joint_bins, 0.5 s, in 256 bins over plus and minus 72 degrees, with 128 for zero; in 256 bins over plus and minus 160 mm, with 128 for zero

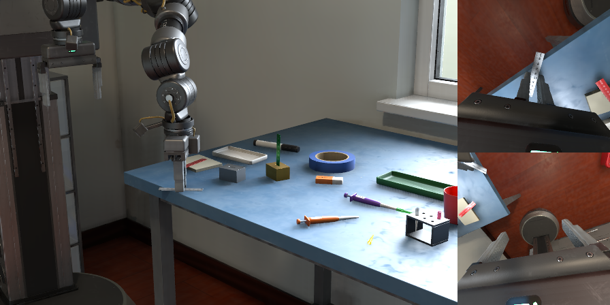R joints 127 -6 -134 108 -35 23 -159, 456 -25 203, 0 0 -100, 0 -100 0, 110. L joints 84 2 -120 45 -64 17 -170, 644 144 12, 0 0 -100, -79 62 0, 14. Torso joints 750. Camera 1977 -545 533, -82 50 -29, 53 85 -2

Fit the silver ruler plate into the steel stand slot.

128 128 128 128 128 128 128 255 128 127 129 126 127 128 131 25 128
